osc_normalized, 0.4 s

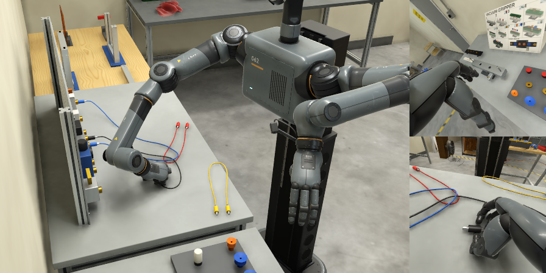R 470 -193 0, -15 -46 -88, -89 45 -8, 11, tips 17 27 108, 26 65 109, 6 44 75, -13 40 66. L 440 435 303, 0 0 -100, -71 -71 0, 96, tips 17 13 122, 29 -106 123, 6 -107 125, -18 -107 121. Base. Camera 1175 1002 1075, -52 -66 -54, -79 61 2

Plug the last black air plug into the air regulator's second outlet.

[0.000, 0.001, -0.012, 0.000, 0.000, 0.000, 0.94, 0.000, 0.031, -0.001, 0.000, -0.042, 0.001, 0.000, 0.000, 0.000, 0.000, 0.000, 0.000, 0.000, 0.000, 0.000, 0.000, 0.000, 0.000, -1.00, 0.000, 0.000, 0.000, 0.000, 0.000, 0.000, 0.000, 0.000, 0.000, 0.000, 0.000, 0.000, 0.000, 0.000, 0.000]
